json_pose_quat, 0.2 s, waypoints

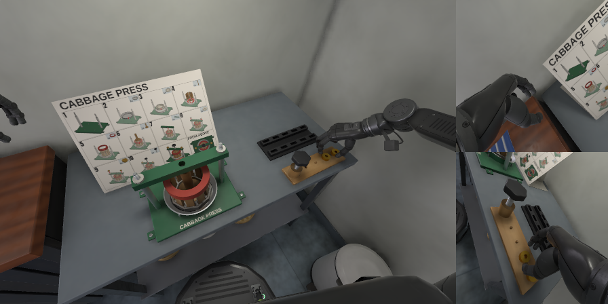R 443 -442 54, 0 1 -100, 56 83 1, 42, tips 15 18 125, 24 75 125, 6 75 125, -10 40 67, -22 39 60. L 489 448 258, 0 0 -100, -100 -7 0, 45, tips 16 -17 125, 24 -77 126, 7 -77 126, -10 -40 66, -22 -39 59. Base. Head -9 49. Camera 88 -13 574, 61 -10 -78, -16 -99 1
{"right": {"position": [0.443, -0.442, 0.054], "rotation": [0.001, 0.291, 0.957, 0.003], "gripper": 0.042, "thumb": [0.015, 0.018, 0.125], "index": [0.024, 0.075, 0.125], "middle": [0.006, 0.075, 0.125], "ring": [-0.010, 0.040, 0.067], "little": [-0.022, 0.039, 0.060]}, "left": {"position": [0.489, 0.448, 0.258], "rotation": [0.001, 0.731, -0.683, 0.002], "gripper": 0.045, "thumb": [0.016, -0.017, 0.125], "index": [0.024, -0.077, 0.126], "middle": [0.007, -0.077, 0.126], "ring": [-0.010, -0.040, 0.066], "little": [-0.022, -0.039, 0.059]}, "base": [0.000, 0.000, 0.000], "head": [-0.159, 0.855]}

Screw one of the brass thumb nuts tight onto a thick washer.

{"right": {"position": [0.442, -0.442, 0.042], "rotation": [0.001, 0.291, 0.957, -0.001], "gripper": 0.041, "little": [-0.021, 0.039, 0.060]}, "left": {"index": [0.024, -0.076, 0.126], "middle": [0.006, -0.076, 0.126], "little": [-0.021, -0.039, 0.059]}}
